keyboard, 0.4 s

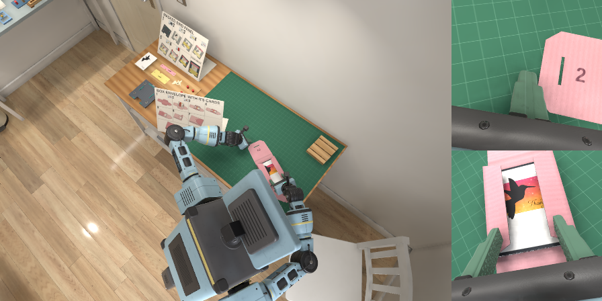R 197 1534 490, -29 71 64, 90 -1 43, 65. L 51 1563 742, 54 80 27, 43 1 -90, 0. Base. Camera 2399, -6 91 40, 100 6 0

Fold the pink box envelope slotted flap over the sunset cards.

R> d1 f5 x1
